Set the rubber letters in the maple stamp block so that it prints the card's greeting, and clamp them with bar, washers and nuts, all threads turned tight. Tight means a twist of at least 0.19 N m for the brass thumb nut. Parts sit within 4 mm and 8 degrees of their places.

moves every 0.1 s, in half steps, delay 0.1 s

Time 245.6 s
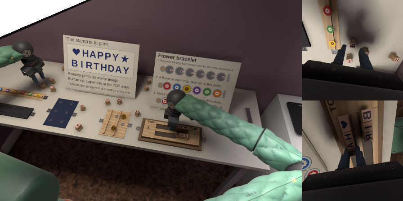C551 R535728391501600500482500402017e621653302 L352721461500600500536500593036e267660367

R499494496
R499496498
hold
R501502497
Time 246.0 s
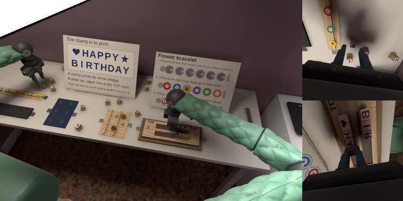C551 R534727391501600500482500402017e621653302 L352721461500600500536500593036e267659367

R501506497
R503508497
R504506499
hold
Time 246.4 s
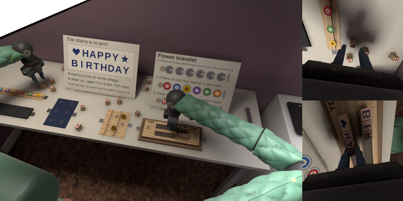C551 R535729391501600500482500402017e621653302 L352721461500600500536500593036e267660367

hold
R501500497501500502519
hold
hold
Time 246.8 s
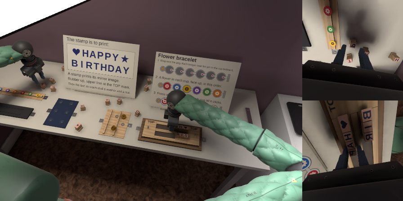C551 R535729391500600500482500402036e622654301 L352721461500600500536500593036e267660367

hold
R501496497
R501486497 L499496498
R502472499 L496496499
R504462499499500498500 L496496499
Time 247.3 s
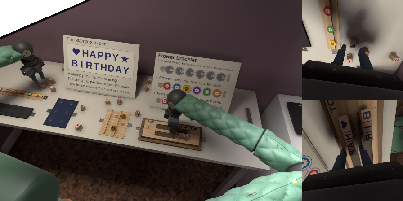C551 R535726391500600500482500402036e622653301 L352721461500600500536500593036e267660367

R508460499
R527470505500496500500e501488496
R552488509500490500500
R580498509500474500500
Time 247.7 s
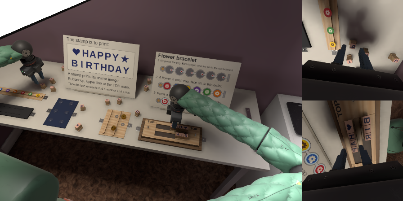C551 R541721392501600500486500401036e623650297 L351721461500600500536500593036e267659367

R604500511500458500500
R619498510500442500500e515508448
R624498506500430500500e513506448
R625498505500424500500e510506456
